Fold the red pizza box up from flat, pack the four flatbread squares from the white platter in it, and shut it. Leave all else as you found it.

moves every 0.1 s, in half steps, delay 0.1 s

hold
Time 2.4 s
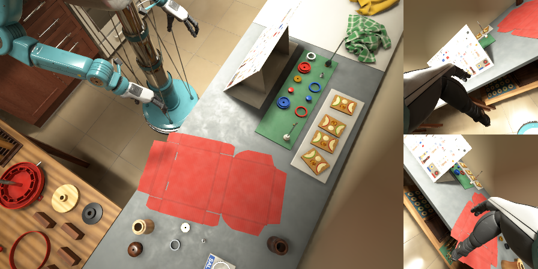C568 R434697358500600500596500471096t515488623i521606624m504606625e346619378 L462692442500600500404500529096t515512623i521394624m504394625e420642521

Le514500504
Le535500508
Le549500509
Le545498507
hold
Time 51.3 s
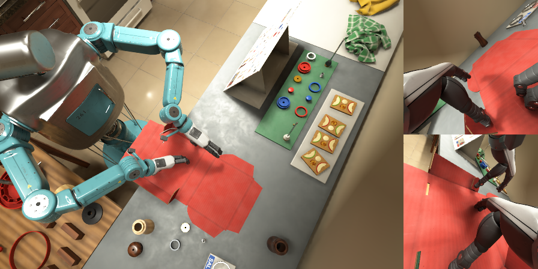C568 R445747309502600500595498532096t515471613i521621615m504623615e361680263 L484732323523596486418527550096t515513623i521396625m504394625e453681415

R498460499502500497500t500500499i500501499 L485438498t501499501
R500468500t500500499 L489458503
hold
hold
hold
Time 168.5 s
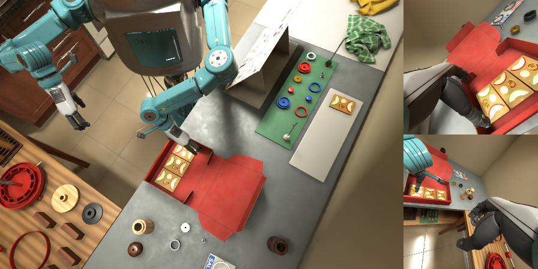C568 R384673339498600504530504405062t515508624i521585625m504585625e318654390 L465720327499600500413499549096t515514622i521393623m504392624e508653369

L602462529e600468525
L604470530
L601468528
L600468530
L599466527501500498500
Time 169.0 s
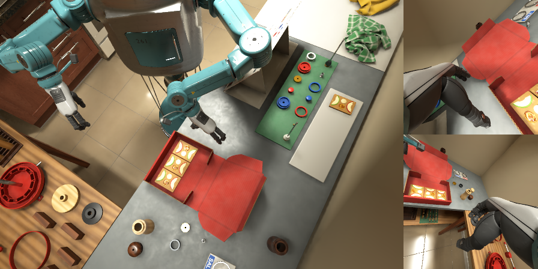C568 R384673339498600504530504405062t515508624i521585625m504585625e318654390 L492711334498600500413498549096t515514622i521393623m504392624e534646379

L599466527e582474561
L599466527
L598466528
L600466530
L601464528
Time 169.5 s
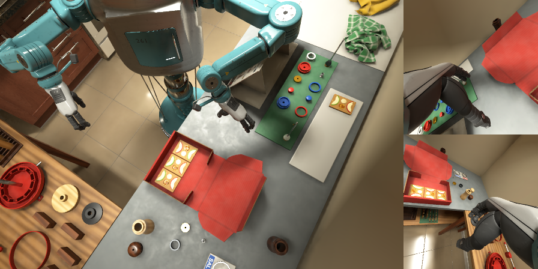C568 R384673339498600504531504405062t515508624i521585625m504585625e318654390 L518702342499600501413499550096t515514622i521393623m504392624e555642397

L599464527
L598468528
L600474530
L602478529
L605480528499502497500
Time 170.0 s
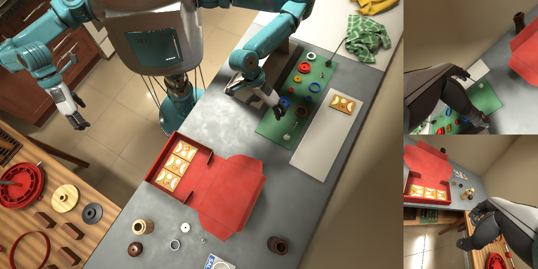C568 R384672339498600504530504405062t515508624i521585625m504585625e318654390 L545694350499600501413499550096t515514622i521393623m504392624e567644421

L605486528
L604490530
L604494530
L604500530e506522563
L604502530e501522555
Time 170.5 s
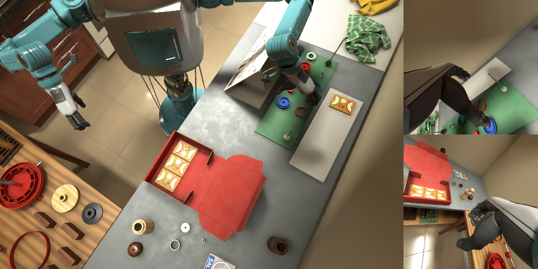C568 R384673339498600504530504405062t515508624i521585625m504585625e318654390 L572692357499600500414499550096t515514622i521393623m504392624e571649441

L604500530e498520548
L605498528e497514538
L604500530e495514530
L604498530
L605498528
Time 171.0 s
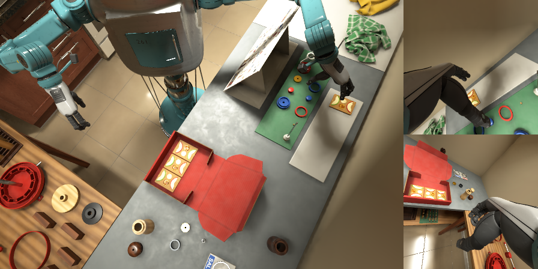C568 R384672339498600504530504405062t515508624i521585625m504585625e318654390 L600691365499600500414499550096t515514622i521393623m504392624e570653450

L605508528
L602526529
L592548527
L576572522
L565588517498502499500
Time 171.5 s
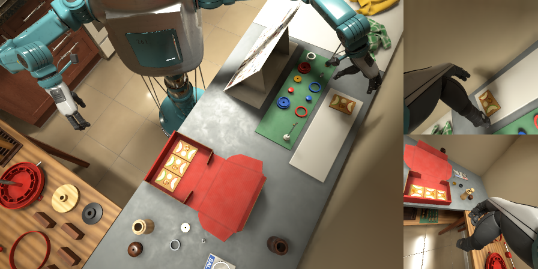C568 R384672339498600504530504405062t515508624i521585625m504585625e318654390 L625701372499600501414499550096t515514622i521392623m504392624e570652449

L559594516
L546596513
L525600506
L509598501
L500590500
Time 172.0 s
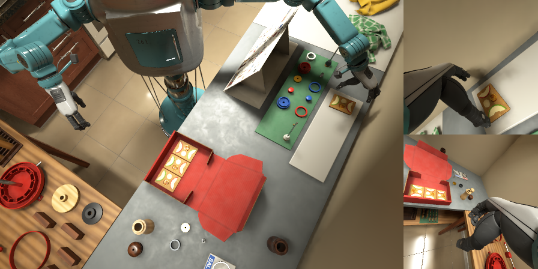C568 R384672339498600504530504405062t515508624i521585625m504585625e318654390 L635726375499600500414499551096t515514622i521392623m504392624e571653440

L497566501
L497532501
hold
hold
L497518498501498498500
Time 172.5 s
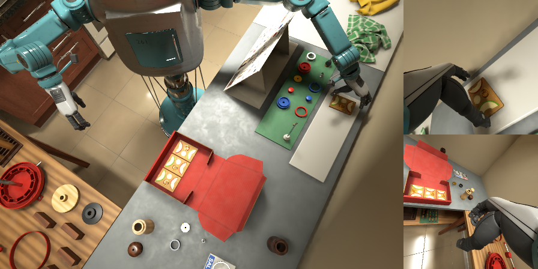C568 R384672339498600504530504405062t515508624i521585625m504585625e318654390 L635735375500600500414500551096t515514622i521392623m504392624e570654436

L494536498
L497540498
L500532500
L500518500
hold
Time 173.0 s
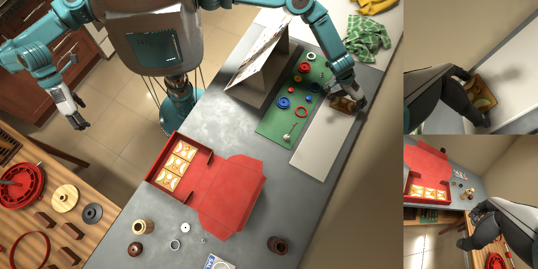C568 R384672339498600504530504405062t515508624i521585625m504585625e318654390 L634742375501600500414500550096t515514622i521392623m504392624e569656431

hold
hold
Lt500496502i500505502m501505501
Lt500491503i500510502m501510501
Lt500490502i500511502m500511501
Lt500491501
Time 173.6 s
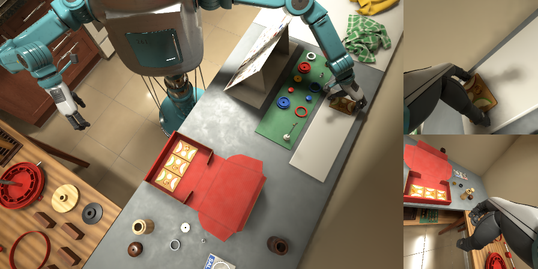C568 R384672339498600504530504405062t515508624i521585625m504585625e318654390 L634742375501600500414501550096t515509624i521400625m504396624e569656431

Lt500505499i500500501m500507501
Li500500501m500507501
hold
Li500499499
L498504503501500503500t500491502i500501500m500501500
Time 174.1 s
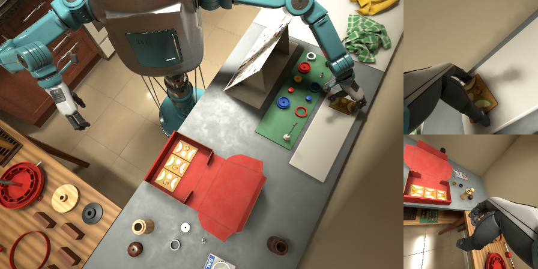C568 R384672339498600504530504405062t515508624i521585625m504585625e318654390 L635742375501600500414501550096t515513623i521401626m504402625e569656431

Lt500487504i500503501m500502501
hold
Li500504501m500503501
hold
hold
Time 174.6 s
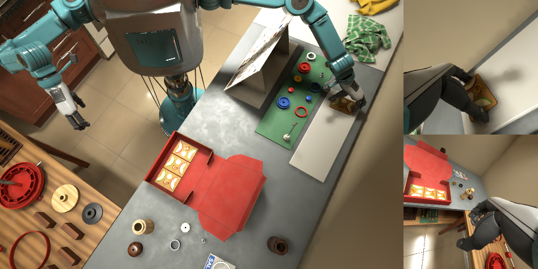C568 R384672339498600504530504405062t515508624i521585625m504585625e318654390 L634742375501600499414501551090t515506625i521402626m504401625e569656431

L499472502
L499436502
L502406501t500495501m500504500
L502392501
L490390496
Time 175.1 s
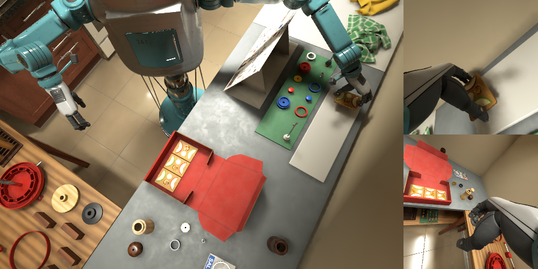C568 R384672339498600504530504405062t515508624i521585625m504585625e318654390 L635725375500600500414500550088t515505625i521402626m504402625e571653441

L475394491
L456400484
L440406479
L431414475
L423424473502504501500
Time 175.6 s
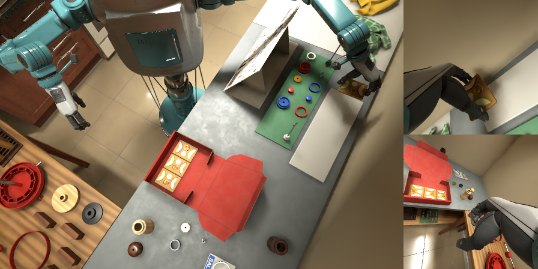C568 R384672339498600504530504405062t515508624i521585625m504585625e318654390 L622699371501600500414501550087t515505625i521403626m504403625e570651450

L411448468502512501500
L400472463500518500500
L394492462499522502500
L394502462501524503500
L394504462501526503500
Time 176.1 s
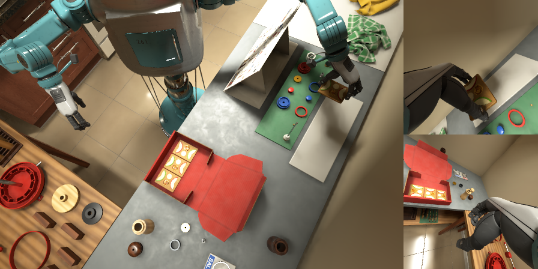C568 R384672339498600504530504405062t515508624i521585625m504585625e318654390 L597691362501600500423501563086t515505625i521403626m504403625e570651450

L396502463502526501500
L396502463500524500500
L396500463499524502500
L396500463501524503500
L396500463502524501500
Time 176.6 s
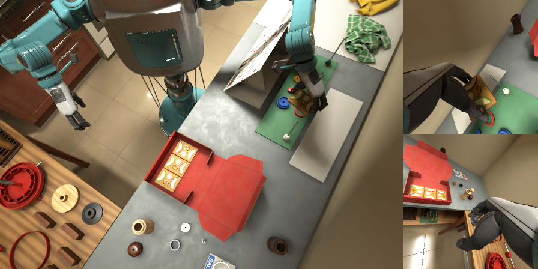C568 R384672339498600504530504405062t515508624i521585625m504585625e318654390 L569692352500600500439500579086t515504625i521403626m504403625e571649443

L396500463500524500500
L396500466499528502500
L395498467499532502500e495490447
L397496468500536500500e494488446
L401496473500538500500e490488449
